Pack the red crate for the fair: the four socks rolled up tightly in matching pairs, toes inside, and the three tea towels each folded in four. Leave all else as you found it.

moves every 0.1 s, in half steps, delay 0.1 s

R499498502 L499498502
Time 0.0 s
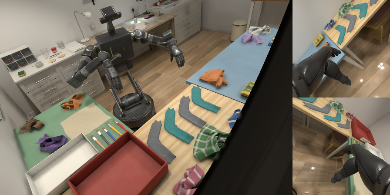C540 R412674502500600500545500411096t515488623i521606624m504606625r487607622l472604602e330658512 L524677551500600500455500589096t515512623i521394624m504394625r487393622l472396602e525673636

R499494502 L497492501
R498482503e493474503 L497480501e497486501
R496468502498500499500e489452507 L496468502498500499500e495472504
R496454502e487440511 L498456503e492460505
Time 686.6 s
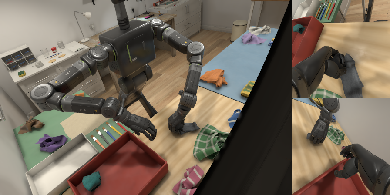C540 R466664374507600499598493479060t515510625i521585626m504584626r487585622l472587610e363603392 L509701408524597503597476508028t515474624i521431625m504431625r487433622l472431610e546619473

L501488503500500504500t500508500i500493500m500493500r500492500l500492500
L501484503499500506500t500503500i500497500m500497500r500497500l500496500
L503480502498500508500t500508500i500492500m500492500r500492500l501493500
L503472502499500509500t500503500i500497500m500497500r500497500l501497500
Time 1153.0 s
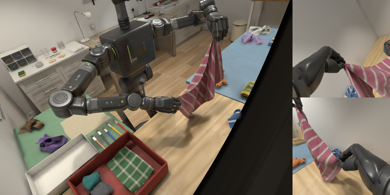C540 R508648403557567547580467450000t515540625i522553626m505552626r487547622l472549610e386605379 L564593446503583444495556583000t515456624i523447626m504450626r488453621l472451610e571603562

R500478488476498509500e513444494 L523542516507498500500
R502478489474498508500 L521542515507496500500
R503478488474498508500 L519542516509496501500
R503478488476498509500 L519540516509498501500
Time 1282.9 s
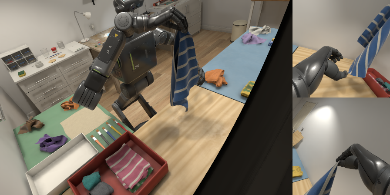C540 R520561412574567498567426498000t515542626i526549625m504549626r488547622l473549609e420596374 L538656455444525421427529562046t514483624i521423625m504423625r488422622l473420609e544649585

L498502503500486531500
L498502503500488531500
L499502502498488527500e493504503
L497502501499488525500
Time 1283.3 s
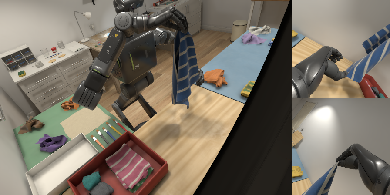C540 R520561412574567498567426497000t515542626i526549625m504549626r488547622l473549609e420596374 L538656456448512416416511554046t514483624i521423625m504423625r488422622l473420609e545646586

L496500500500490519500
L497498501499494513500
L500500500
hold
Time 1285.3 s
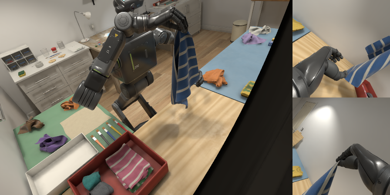C540 R520561412574567498567426498000t515542626i526549625m504549626r488547622l473549609e420596374 L537656455452505413412500548046t514483624i521423625m504423625r488422622l473420609e544647585

hold
hold
hold
hold
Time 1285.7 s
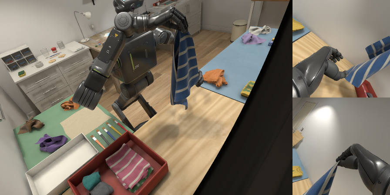C540 R520561412574567498567426498000t515542626i526549625m504549626r488547622l473549609e420596374 L537656455452505413412500548046t514483624i521423625m504423625r488422622l473420609e544647585

hold
hold
hold
hold
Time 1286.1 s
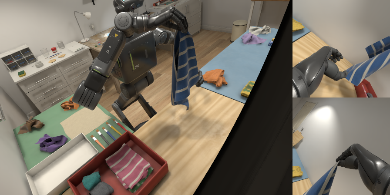C540 R520561412574567498567426498000t515542626i526549625m504549626r488547622l473549609e420596374 L537656455452505413412500548046t514483624i521423625m504423625r488422622l473420609e544647585

hold
hold
hold
hold
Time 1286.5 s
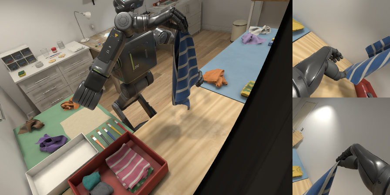C540 R520561412574567498567426498000t515542626i526549625m504549626r488547622l473549609e420596374 L537656455452505413412500548046t514483624i521423625m504423625r488422622l473420609e544647585

hold
hold
hold
hold
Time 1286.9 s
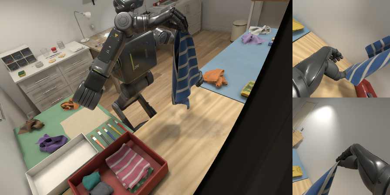C540 R520561412574567498567426498000t515542626i526549625m504549626r488547622l473549609e420596374 L537656455452505413412500548046t514483624i521423625m504423625r488422622l473420609e544647585

hold
hold
hold
hold
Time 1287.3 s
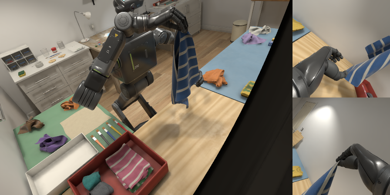C540 R520561412574567498567426498000t515542626i526549625m504549626r488547622l473549609e420596374 L537656455452505413412500548046t514483624i521423625m504423625r488422622l473420609e544647585

hold
hold
hold
hold
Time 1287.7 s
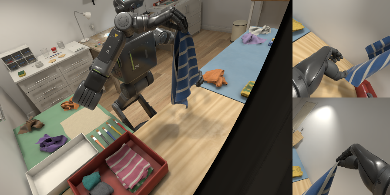C540 R520561412574567498567426498000t515542626i526549625m504549626r488547622l473549609e420596374 L537656455452505413412500548046t514483624i521423625m504423625r488422622l473420609e544647585

hold
hold
hold
hold
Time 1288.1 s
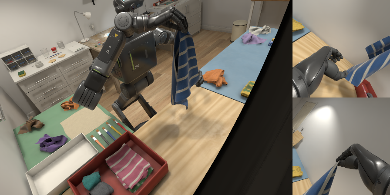C540 R520561412574567498567426498000t515542626i526549625m504549626r488547622l473549609e420596374 L537656455452505413412500548046t514483624i521423625m504423625r488422622l473420609e544647585

hold
hold
hold
hold
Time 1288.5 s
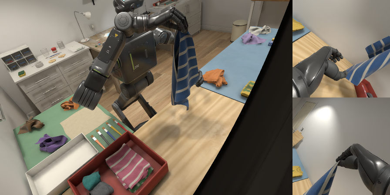C540 R520561412574567498567426498000t515542626i526549625m504549626r488547622l473549609e420596374 L537656455452505413412500548046t514483624i521423625m504423625r488422622l473420609e544647585

hold
hold
hold
hold
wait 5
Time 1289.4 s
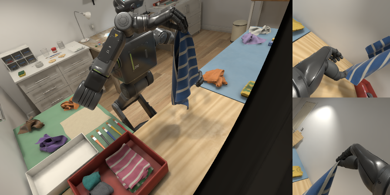C540 R520561412574567498567426498000t515542626i526549625m504549626r488547622l473549609e420596374 L537656455452505413412500548046t514483624i521423625m504423625r488422622l473420609e544647585

hold
hold
hold
hold
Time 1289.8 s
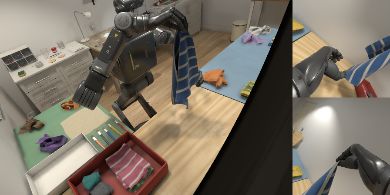C540 R520561412574567498567426498000t515542626i526549625m504549626r488547622l473549609e420596374 L537656455452505413412500548046t514483624i521423625m504423625r488422622l473420609e544647585

hold
hold
R498498499500496500500 L500500496
R497498498500492500500 L500500493500502500500
R496498495499488502500 L500498488500504500500
